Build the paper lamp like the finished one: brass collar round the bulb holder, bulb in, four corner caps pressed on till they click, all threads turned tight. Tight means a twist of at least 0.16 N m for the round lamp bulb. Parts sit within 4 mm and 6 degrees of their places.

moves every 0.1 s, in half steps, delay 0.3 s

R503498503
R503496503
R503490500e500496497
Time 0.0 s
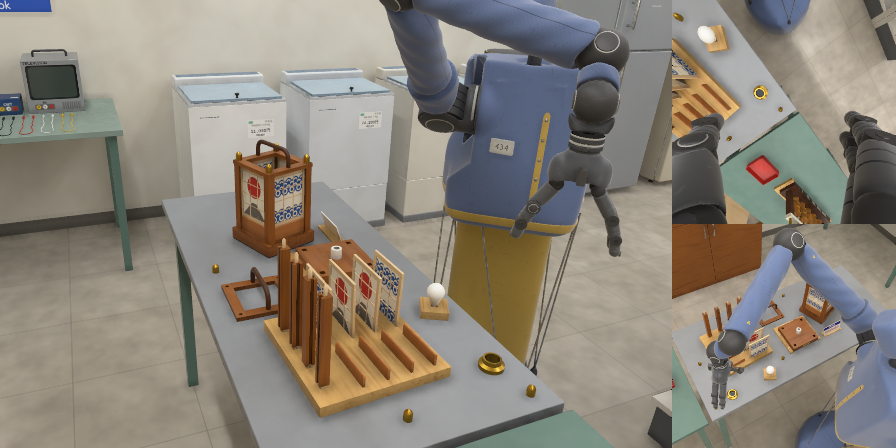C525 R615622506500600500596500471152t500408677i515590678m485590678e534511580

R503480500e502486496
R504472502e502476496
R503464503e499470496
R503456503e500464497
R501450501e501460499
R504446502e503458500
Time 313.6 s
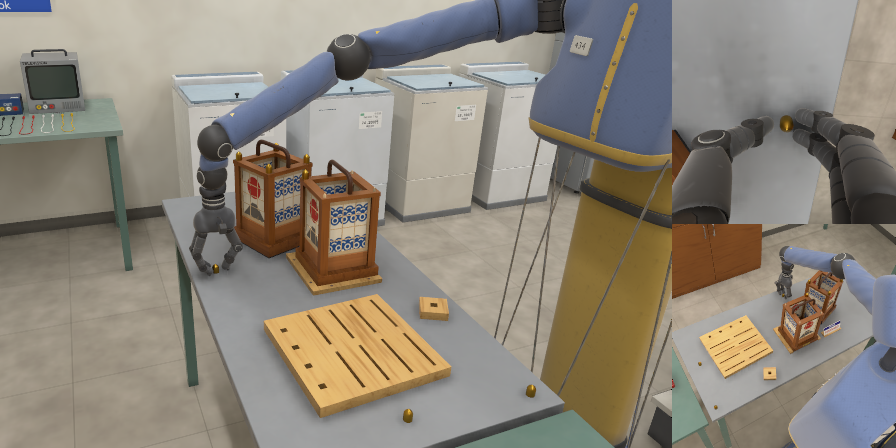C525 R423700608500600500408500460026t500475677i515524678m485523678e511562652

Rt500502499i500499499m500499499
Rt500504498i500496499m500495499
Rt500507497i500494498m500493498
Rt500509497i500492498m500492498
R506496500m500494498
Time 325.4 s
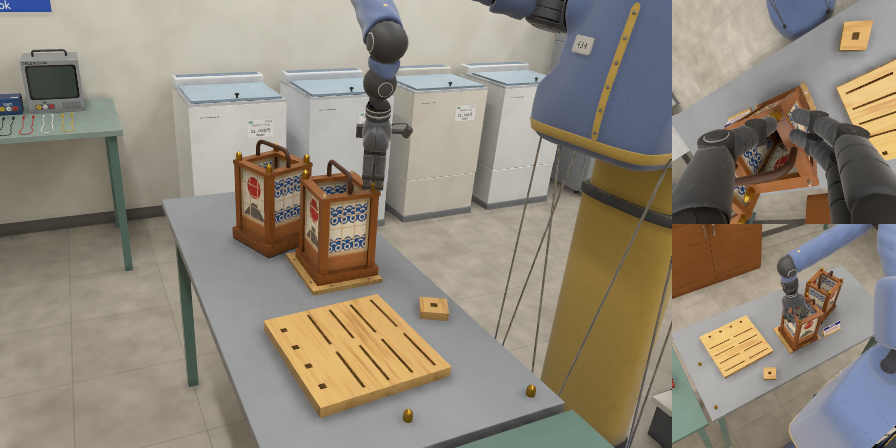C525 R527630601503597524489524404018t500479678i515520678m485519678e510493674

R514510410496500500500t500502498e495504426
R512540396494500500500e492534410
R512554390
R512554390494500502500
R514554392492500502500e498552410
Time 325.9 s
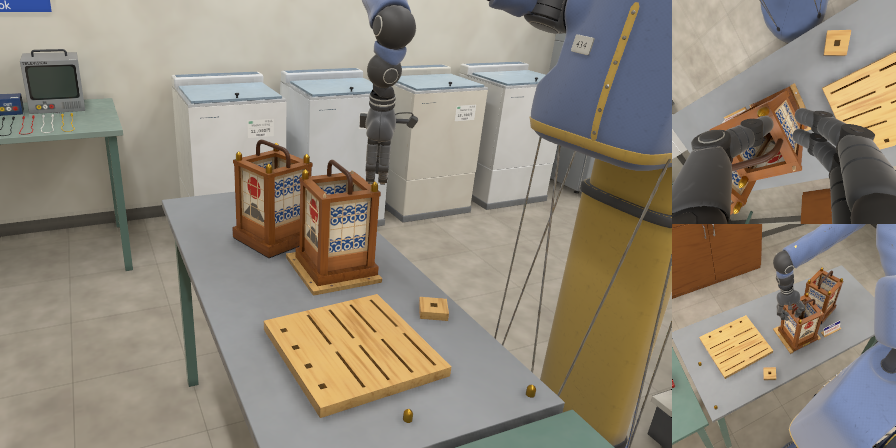C525 R528624590502598521489521403026t500475677i515523678m485523678e512484664

R516552392492500502500e501550412
R516550396492500502500e501564424
R514548400492500502500e505568426
R512550400494500502500
R512550394492500502500
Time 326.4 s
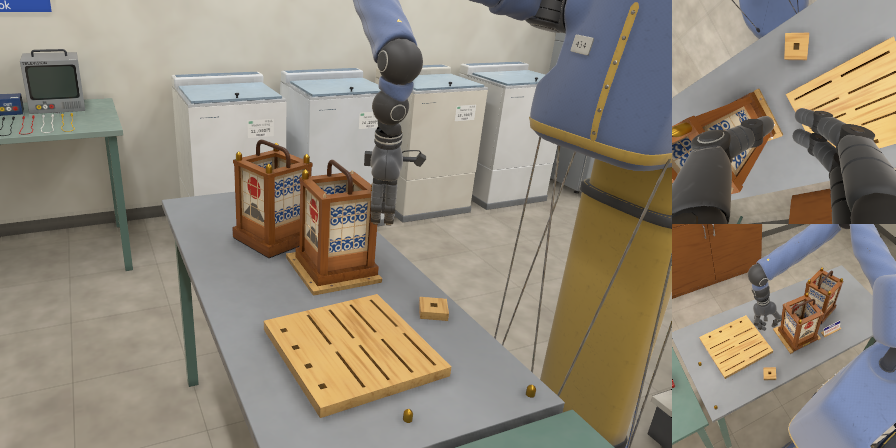C525 R531639561502599517488517402026t500475677i515523678m485523678e511495637

R514554390492500502500
R514554388492500504500e528556410
R514554390e532552411
R514554390492500502500e535554415
R514554390492500502500e539558417
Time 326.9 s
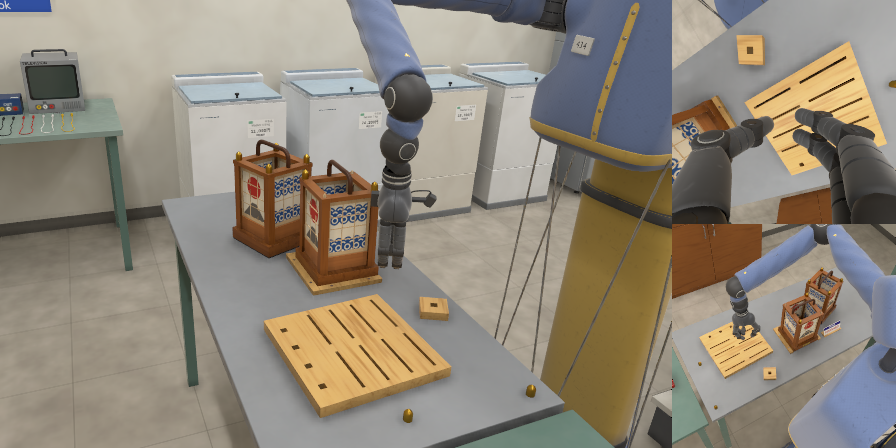C525 R534652534502599512488512401026t500475677i515523678m485523678e515511616

R512552390492498502500e543558415
R514556390492498502500e549564415
R512554388492500504500e557562415
R512552392492500504500e561562417
R514552394492500504500e567562419
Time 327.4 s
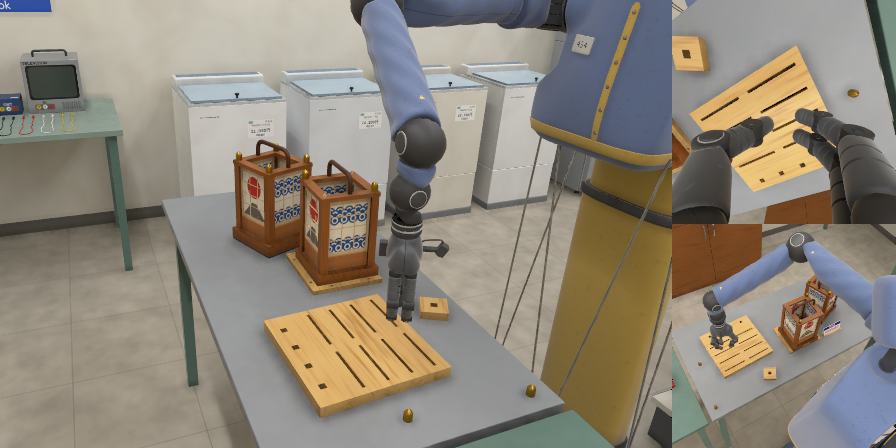C525 R537667505502600507488507401026t500475677i515523678m485523678e525524592

R512548406e569560429
R509540422494500502500e563554437
R505534450e547552461
R500532478e528548480
R500524498
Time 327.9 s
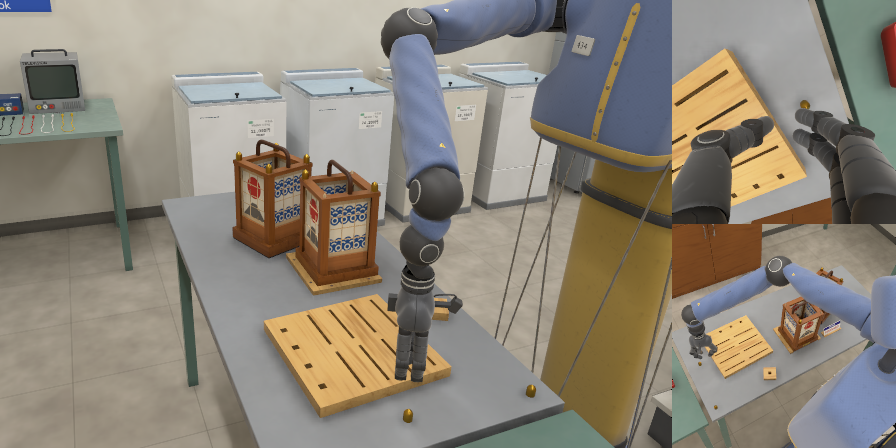C525 R541682475501600502488502401026t500475677i515523678m485523678e545542567

hold
R500498502498500502500
hold
hold
hold
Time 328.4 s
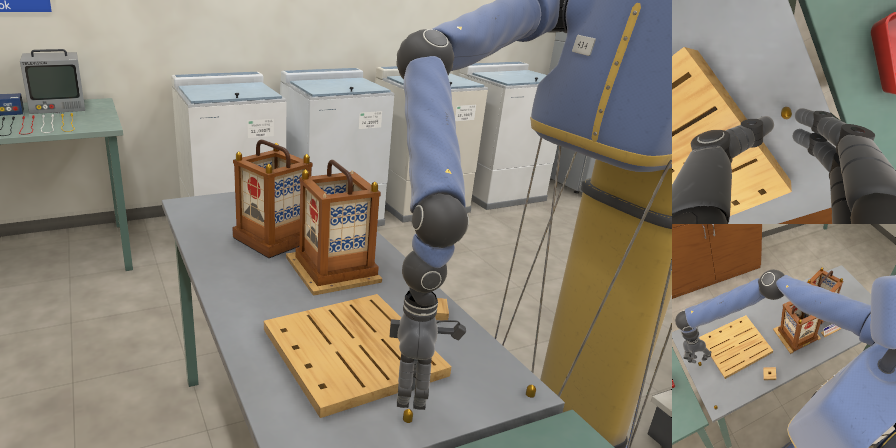C525 R541689470500600501488501401026t500475677i515523678m485523678e548548565

hold
R500498502
R500498504
hold
hold
hold
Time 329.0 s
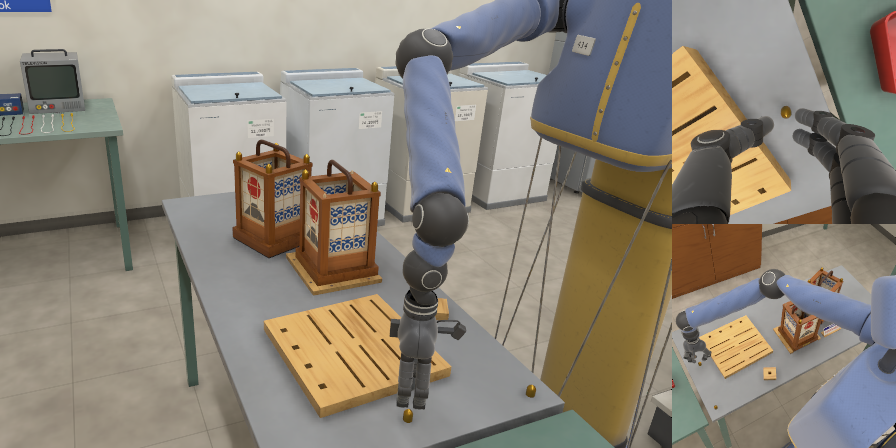C525 R541689470500600500489500401026t500475677i515523678m485523678e548547565

R504514502
R506532502
R506540502
R504536500
R502530500
